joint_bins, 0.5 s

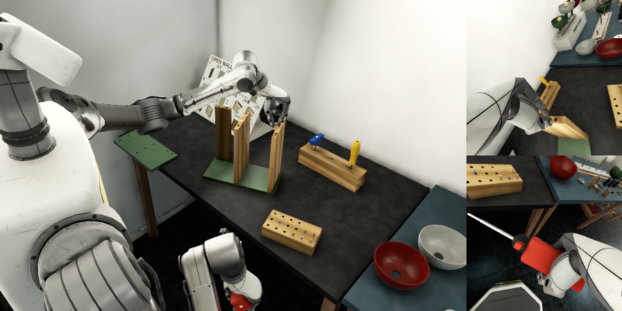R joints 15 27 -63 128 11 -110 107, 372 -85 827, -30 25 -92, 76 -52 -39, 0, tips 17 40 129, 24 57 132, 6 49 130, -11 57 129. L joints 44 39 -21 94 47 -82 13, 750 285 1068, 0 0 -100, -94 35 0, 0, tips 17 -40 135, 18 -61 136, 7 -47 75, -10 -44 66. Torso joints 821. Base. Camera 96 -550 1736, 40 68 -61, 87 -50 0

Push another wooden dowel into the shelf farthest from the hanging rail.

128 128 128 128 128 128 128 0 128 129 128 128 127 128 128 128 128 128 128 128 121 127 131 131 126 140 125 0 128 130 128 127 125 128 128 128 129 128 129 130 128 128 128 128
